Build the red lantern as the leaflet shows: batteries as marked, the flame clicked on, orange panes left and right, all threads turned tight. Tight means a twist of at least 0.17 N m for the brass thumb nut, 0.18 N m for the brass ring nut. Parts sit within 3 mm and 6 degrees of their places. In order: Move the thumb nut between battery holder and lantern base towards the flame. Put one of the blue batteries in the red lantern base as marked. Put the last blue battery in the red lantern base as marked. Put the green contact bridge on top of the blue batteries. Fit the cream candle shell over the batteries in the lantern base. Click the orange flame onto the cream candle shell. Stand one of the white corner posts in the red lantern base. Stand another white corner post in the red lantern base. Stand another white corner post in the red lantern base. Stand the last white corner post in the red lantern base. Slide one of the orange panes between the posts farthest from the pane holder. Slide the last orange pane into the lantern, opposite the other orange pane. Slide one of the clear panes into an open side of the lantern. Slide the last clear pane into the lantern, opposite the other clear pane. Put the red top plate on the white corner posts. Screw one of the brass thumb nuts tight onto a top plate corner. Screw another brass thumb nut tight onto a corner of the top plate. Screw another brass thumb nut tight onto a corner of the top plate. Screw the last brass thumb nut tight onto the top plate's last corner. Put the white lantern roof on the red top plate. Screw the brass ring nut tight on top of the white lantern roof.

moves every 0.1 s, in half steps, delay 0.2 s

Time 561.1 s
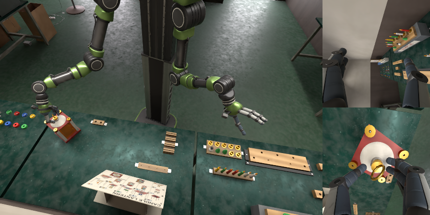C554 R329738403500600500496500600044t500469645i512530646m488530647e399673470 L611664347559514421492599512126t500575645i512426647m488426647e535682450

R500450500
R501446502
R501444502
R501434502
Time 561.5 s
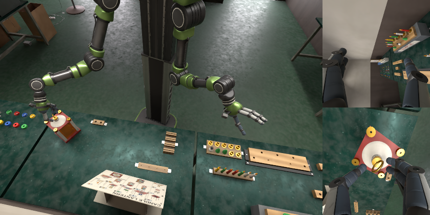C554 R330731403500600500496500600044t500469645i512531646m488530647e399673471 L611664347559514421492599512126t500575645i512426647m488426647e535682450

R505424505
R526420524
R555426549
R585448574
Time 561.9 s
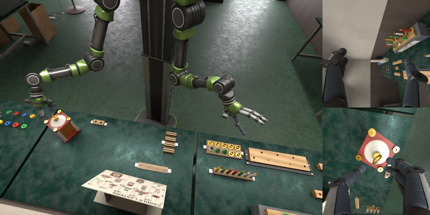C554 R330721403500600500496500600044t500469645i512531646m488530647e399673471 L611664347559514421492599512126t500575645i512426647m488426647e535682450

R601470589
R603488592
R593496581
R565500556
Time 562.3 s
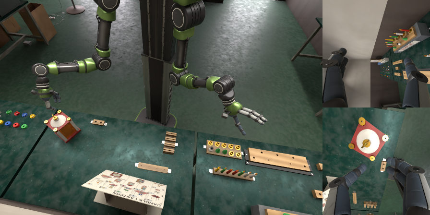C554 R342713414500600500496500600044t500469645i512531646m488530647e409678478 L611664347560514421492599512126t500575645i512426647m488426647e535682450

hold
hold
R505500505
hold
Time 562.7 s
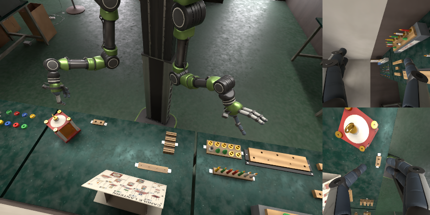C554 R352713422500600500496500600044t500469645i512531646m488530647e420681486 L611664348559514421492599512126t500575645i512426647m488426647e536682450

hold
hold
hold
hold
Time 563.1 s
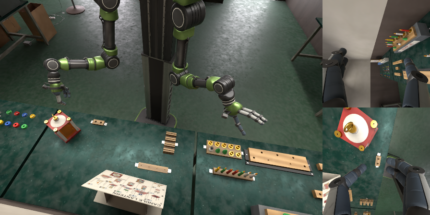C554 R352713423500600500496500600044t500469645i512531646m488530647e420681486 L611664347559514421492599512126t500575645i512426647m488426647e536682450

hold
hold
hold
hold
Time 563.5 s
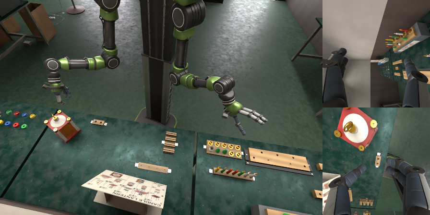C554 R352713423500600500496500600044t500469645i512531646m488530647e420681486 L611664347559514421492599512126t500575645i512426647m488426647e535682450

hold
hold
hold
hold
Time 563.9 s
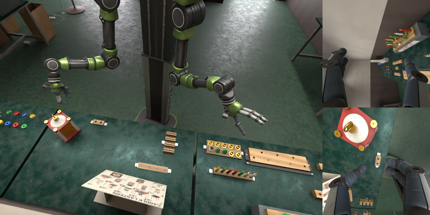C554 R352713423500600500496500600044t500469645i512531646m488530647e420681486 L611664347559514421492599512126t500575645i512426647m488426647e536682450

done
